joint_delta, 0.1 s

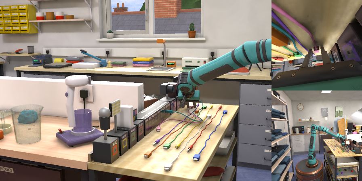R joints 1 3 112 -51 55 92, 723 -155 17, 29 -64 -71, 91 42 0, 27. Base. Camera -344 1385 471, 68 -70 -19, -72 -69 -3

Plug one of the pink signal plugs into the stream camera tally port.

R499501500500500501475 B500500500
